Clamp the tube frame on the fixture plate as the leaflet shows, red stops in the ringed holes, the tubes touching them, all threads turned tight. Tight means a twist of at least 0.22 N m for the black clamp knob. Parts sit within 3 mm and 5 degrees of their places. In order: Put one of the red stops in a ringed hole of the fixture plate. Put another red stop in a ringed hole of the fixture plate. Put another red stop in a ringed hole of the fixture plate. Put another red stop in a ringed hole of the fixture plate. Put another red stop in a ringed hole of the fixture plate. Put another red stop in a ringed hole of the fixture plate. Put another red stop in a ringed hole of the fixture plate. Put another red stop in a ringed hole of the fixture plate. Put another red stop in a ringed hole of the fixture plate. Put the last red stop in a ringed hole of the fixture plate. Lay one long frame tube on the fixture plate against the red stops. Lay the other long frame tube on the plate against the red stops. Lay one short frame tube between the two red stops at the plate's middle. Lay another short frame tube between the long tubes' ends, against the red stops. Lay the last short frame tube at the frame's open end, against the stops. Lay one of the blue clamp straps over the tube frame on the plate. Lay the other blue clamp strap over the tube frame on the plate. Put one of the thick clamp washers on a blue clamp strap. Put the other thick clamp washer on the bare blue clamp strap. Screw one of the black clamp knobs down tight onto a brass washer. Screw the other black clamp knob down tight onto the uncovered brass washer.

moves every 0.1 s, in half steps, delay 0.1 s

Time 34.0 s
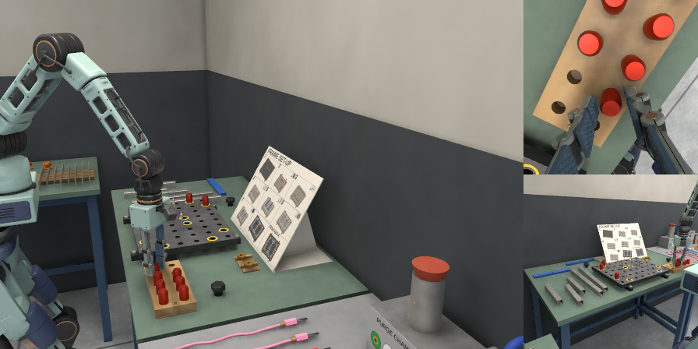C517 R430645534500600500458500409034e377507551

hold
hold
hold
hold
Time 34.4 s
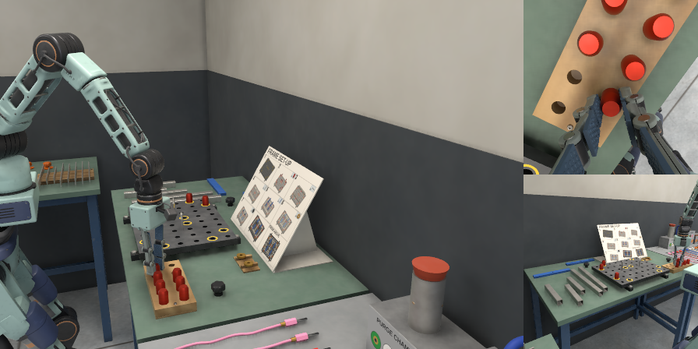C517 R430645534500600500458500409023e377507551

hold
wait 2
R500480500
R499458502
R497436505
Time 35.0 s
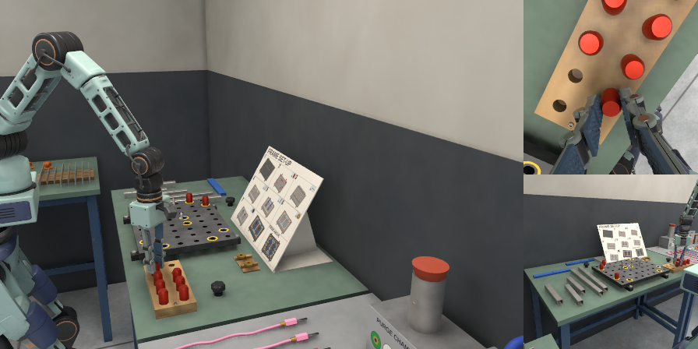C517 R430642534500600500458500409023e376506551

R493426517
R483442545
R472468576
R465488592
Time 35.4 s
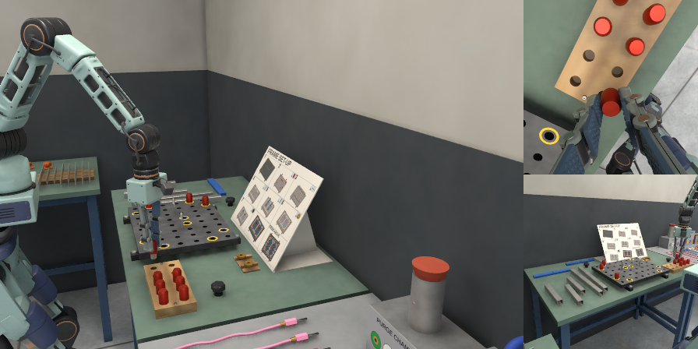C517 R427629541500600500458500409023e368498556

R464496594
R464500596
R464502599
R463502598
